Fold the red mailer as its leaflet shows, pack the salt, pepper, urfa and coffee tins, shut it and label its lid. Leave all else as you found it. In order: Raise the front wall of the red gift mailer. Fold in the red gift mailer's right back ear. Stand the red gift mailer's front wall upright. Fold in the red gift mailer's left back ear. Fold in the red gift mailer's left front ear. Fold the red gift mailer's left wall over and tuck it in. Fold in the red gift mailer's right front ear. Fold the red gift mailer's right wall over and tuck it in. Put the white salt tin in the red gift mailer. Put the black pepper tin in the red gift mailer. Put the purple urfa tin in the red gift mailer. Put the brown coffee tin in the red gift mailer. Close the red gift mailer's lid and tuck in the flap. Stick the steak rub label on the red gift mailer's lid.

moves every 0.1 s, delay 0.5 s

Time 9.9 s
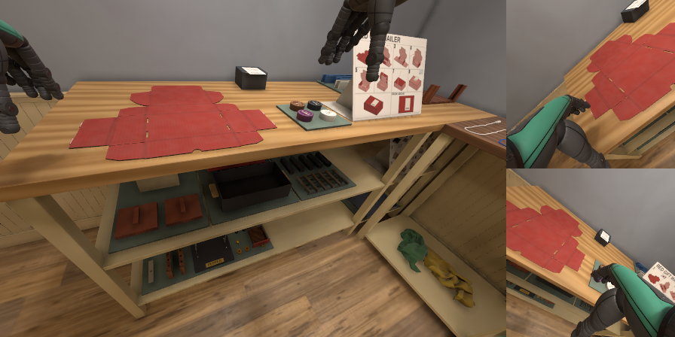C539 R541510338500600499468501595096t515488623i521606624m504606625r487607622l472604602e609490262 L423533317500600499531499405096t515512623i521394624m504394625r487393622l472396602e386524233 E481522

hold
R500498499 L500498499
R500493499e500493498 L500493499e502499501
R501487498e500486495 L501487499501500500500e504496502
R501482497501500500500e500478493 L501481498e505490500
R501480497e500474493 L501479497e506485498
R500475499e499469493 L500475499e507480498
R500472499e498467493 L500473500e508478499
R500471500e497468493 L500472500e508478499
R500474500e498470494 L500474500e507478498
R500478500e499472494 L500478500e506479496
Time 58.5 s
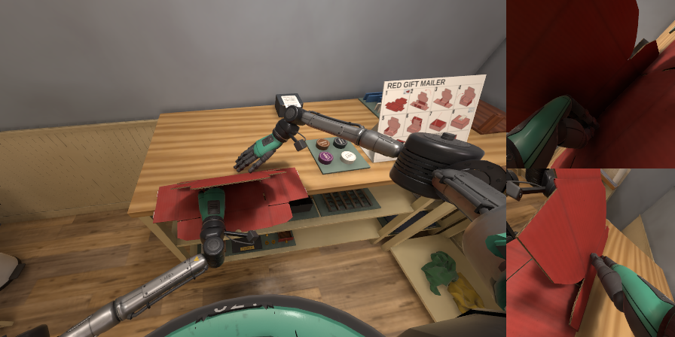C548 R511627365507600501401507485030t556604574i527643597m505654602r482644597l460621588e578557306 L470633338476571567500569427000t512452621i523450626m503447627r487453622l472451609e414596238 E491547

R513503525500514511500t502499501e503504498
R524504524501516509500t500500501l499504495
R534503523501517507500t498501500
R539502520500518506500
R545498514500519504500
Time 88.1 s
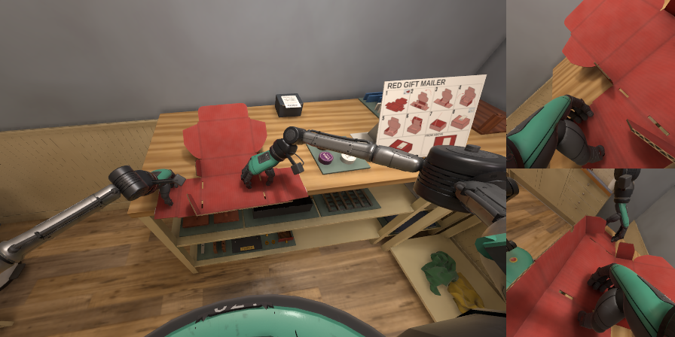C548 R506631349499600501401499488051t515515624i521581625m505580625r488583622l473585609e587559300 L432632339500600499511499401057t515490624i521419625m504417625r488417622l473414610e387570245 E491547

R502502500 L499511500
R502495503499499498500t500503500i500495500m500497500r500495500l500495500 L499513500
R502487518495498499500t500509500i500492500m500495500 Lt501499501i500497501
R502479535491496500500t501512498i500491499m500495499r500491500l500491500e469491519 Lt501498501m500497502
R501477541490495500500t501514498i500491499m500495499 Li500496501
R500480539490495499500t500499500i500498500m500496500r500497500l500497500 Lt501498500m501496501
R500485529492496500500t499499502i500498501m500496501r500495500l500495500
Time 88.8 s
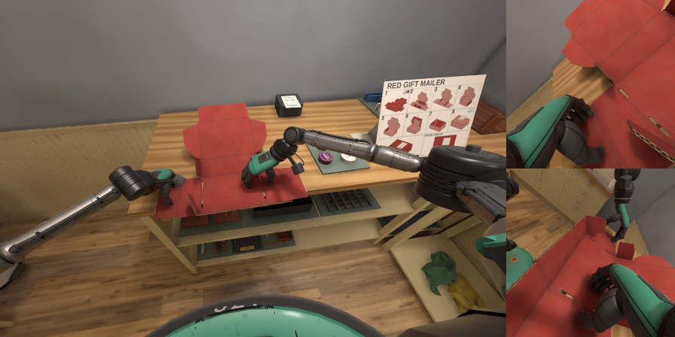C548 R506631349500600501401500488053t515514624i521582625m504581625r488583622l473585609e587559300 L431632339500600500511499401058t515491624i521417625m504418625r488417622l473414610e387571245 E491547

R501493516496498501500t499499502i500498501m500496501r500495500l500495500 Lt501497500
R502499506499499501500t500502500i500497500m500495500 Lm500495501
Rt500502500m500499500r500498500l500498500 Lt501496500i500495500
Rt500508498i500496499m500498499 Lm500495501
Rt500503500i500497500m500495500r500497500l500497500
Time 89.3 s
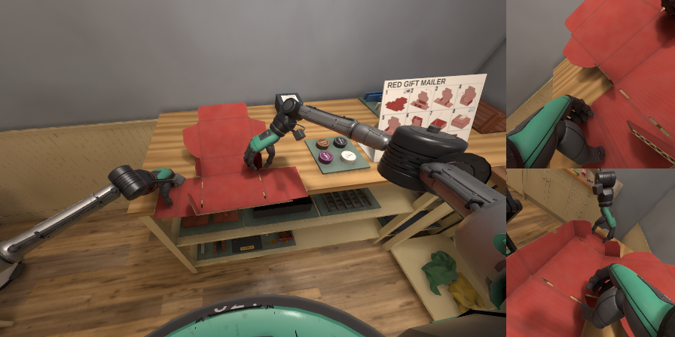C548 R507621364501599486402498481032t516525623i521571625m504573625r488573622l472575609e571555308 L431631339500600500511500401058t515491625i521418626m504418625r488417622l473414610e387570245 E491547

Rt500503500i500497500r500495500l500495500 Li500496499m500495501
Rt500502501i500497501m500496501r500495500l500495500 Lt502496500
Rt500503500i500496500m500495500r500495500l500495500
Rt500504500i500495500m500494500r500495500l500495500 Li500501500
Rt500504500i500495500m500494500r500495500l500495500 Li500503501m500494502
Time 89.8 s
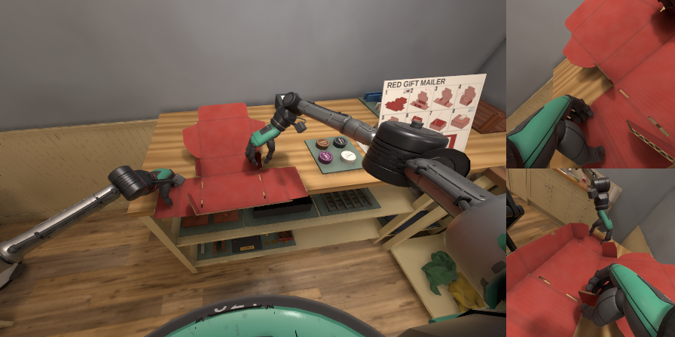C548 R507620366499599484402496479023t515530624i521566625m504569625r488568622l472570609e564554310 L431631339500600500511500401058t515490624i521417626m504417625r488417622l473414610e387571245 E491547

Rt500504500i500495500m500494500r500495500l500495500 Lt502495501
Rt500504500i500495500m500494500r500495500l500495500 Li500504501
Rt500504500i500495500m500494500r500495500l500494500 Lt502494500i500504500m500493501
Rt500504500i500495500m500495500r500495500 Lt501496500i500501500m500496501
Rt500502499i500499499m500499499r500494500l501495500 Lt501491500i500503500m500501500
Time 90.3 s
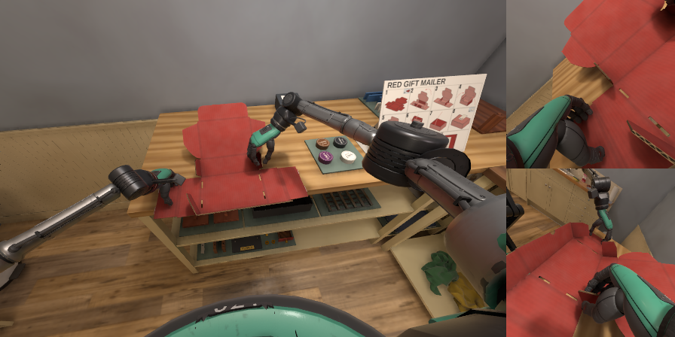C548 R507620366499599485402496479012t515534624i521560625m504560626r488560622l472562609e564554310 L431632339500600499511499401060t515491624i521414625m504418625r488417622l473414610e387570245 E491547

Rt500509497i500497498m500498498r500498499 Lt501485499i500506500m500503500
Rt501515494i499495497m500497497r500497498 Lt501482499i500508500m500504500
Rt502517494i499494498m500496498r501496498
Rr501497499 Lt501487499m500502500
Rt502515495i500494498l501498499 Lt501493500i500506500m500499500
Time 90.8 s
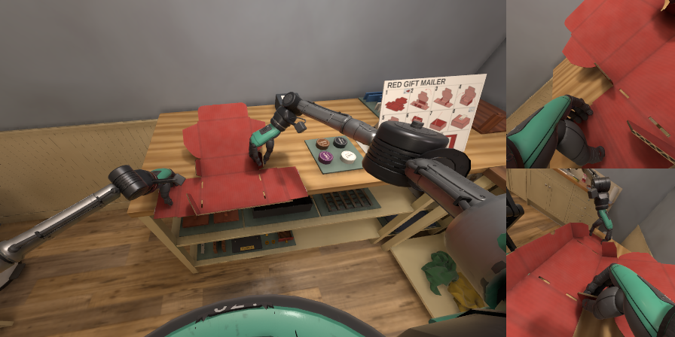C548 R507620366499599485402496479001t515537625i521553626m504553627r487553622l472554609e565554310 L431632340500600500511500401060t515491624i521414626m504418625r488417622l473414610e387571245 E491547

Lt501498500
Lt501500500i500504500m500498500
Lt500502500
R500502501501501499500 Lt500503500i500502500m500498500
R500503497507503499500
